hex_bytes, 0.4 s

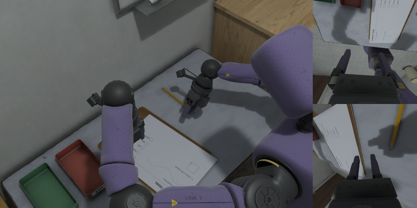R 55 916 714, -41 87 -28, 60 48 64, 27. L -107 693 451, 0 100 0, 75 0 67, 68. Camera 972, -4 77 64, 100 6 0

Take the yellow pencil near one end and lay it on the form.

9029337A64A491F8018B4800800800800800800000
